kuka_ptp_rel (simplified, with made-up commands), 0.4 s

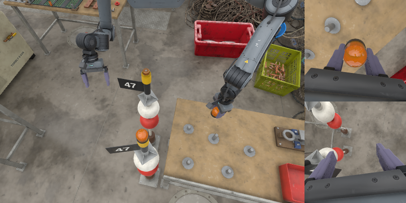R joints -8 10 -2 134 43 -104 140, 410 -300 1110, 43 4 -90, 10 -100 0, 94. L joints 90 40 -126 84 -54 3 -120, 510 319 985, 0 0 -100, -97 -26 0, 47. Torso joints 611. Base. Camera 932 -14 1808, -51 -1 -86, 0 100 -1

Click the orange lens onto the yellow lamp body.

L: PTP_REL {A1 6.47, A2 -3.45, A3 2.15, A4 11.06, A5 -5.43, A6 -0.71, A7 -3.41}
L: GRIP(37.7)
